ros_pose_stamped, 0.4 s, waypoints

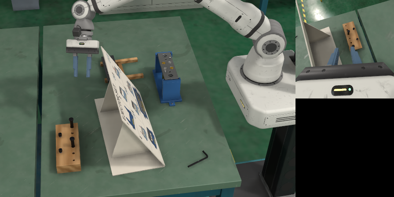R 751 -14 1096, 15 58 -80, 97 -25 0, 34. Base. Camera 807 1393 2195, -16 -74 -66, -98 20 1
pose: {position: {x: 0.7512, y: -0.0139, z: 1.0955}, orientation: {x: -0.749, y: -0.582, z: -0.250, w: 0.195}}
gripper: {position: 0.0335}
base: {forward: 0.0000, left: 0.0000, turn_left: 0.000}

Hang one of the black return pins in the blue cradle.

pose: {position: {x: 0.8102, y: 0.0260, z: 0.9633}, orientation: {x: -0.728, y: -0.612, z: -0.234, w: 0.202}}
